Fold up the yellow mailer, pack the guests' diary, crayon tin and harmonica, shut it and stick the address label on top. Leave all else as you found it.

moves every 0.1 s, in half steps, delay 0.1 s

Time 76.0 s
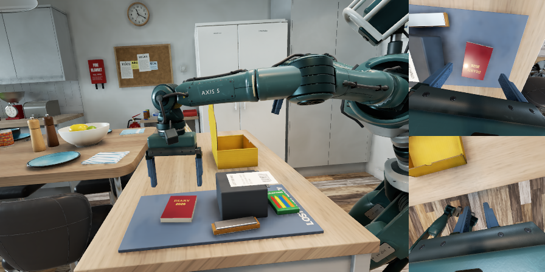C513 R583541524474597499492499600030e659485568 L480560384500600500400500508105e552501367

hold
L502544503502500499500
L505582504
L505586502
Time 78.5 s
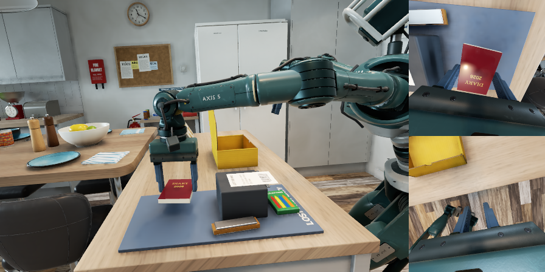C513 R583541524474597499492499600030e659485568 L480562385500600501400500508074e552503367

L500452500e502480503
L500482500
hold
hold
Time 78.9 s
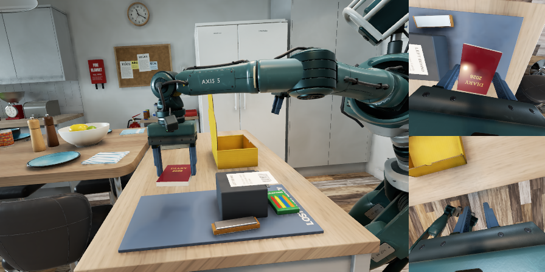C513 R583541524474597499492499600030e659485568 L480554385500600501400500508074e553499367

L530498525500526500500
L562496550500550500500
L578494562500562500500
L578494562502564499500
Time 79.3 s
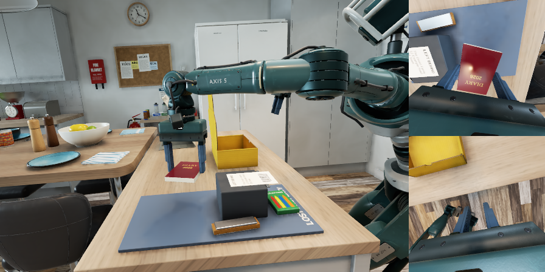C513 R583541524474597499492499600030e659485568 L490553393500600500407500536074e557499360

L576496563501564497500
L576496563501562497500
L576496563501562497500e511498487
L576496563502564499500e506494494
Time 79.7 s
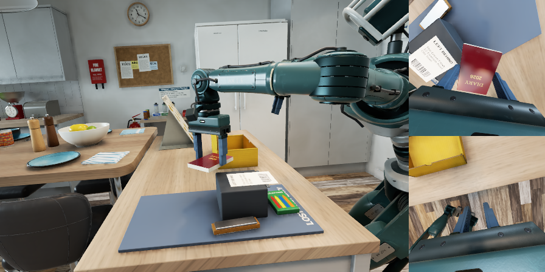C513 R583541524474597499492499600030e659485568 L506552406500600500432500573074e560501355

L574496562502564499500
L575496564499564498500
L567496566499562498500
L558498571501560497500
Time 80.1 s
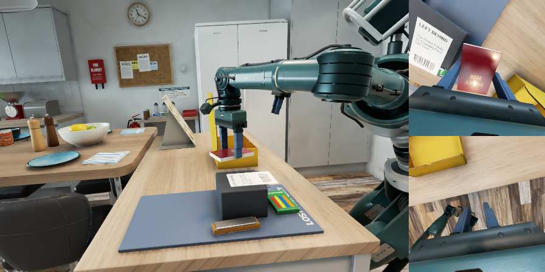C513 R583541524474597499492499600030e659485568 L521552419500600499472501596074e560499356

L546500586502544499500
L533500603502526499500e463462569
L516500617
L501502624500504500500
